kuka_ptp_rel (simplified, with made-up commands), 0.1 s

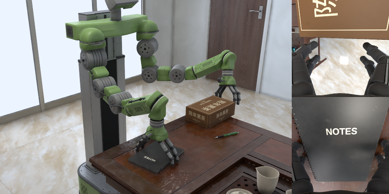R joints 9 40 29 47 114 155 -84, 644 -284 4, 0 0 -100, -99 -16 0, 126, tips 18 -92 135, 18 92 135, -18 92 135, -18 -92 135. L joints 30 8 75 37 142 148 98, 559 370 44, 25 -26 -93, -97 0 -26, 100, tips 18 58 147, 18 -58 147, -18 -58 147, -18 58 147. Torso joints 487. Camera 1508 -1163 769, -68 64 -37, 69 73 0

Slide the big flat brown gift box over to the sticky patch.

R: SET_thumb({thumb_x 0.0, thumb_y 4.0, thumb_z 2.5})
R: SET_index({index_x 0.0, index_y -3.6, index_z 2.5})
R: SET_middle({middle_x 0.0, middle_y -3.6, middle_z 2.5})
R: SET_ring({ring_x 0.0, ring_y 3.6, ring_z 2.5})
L: GRIP(100.0)
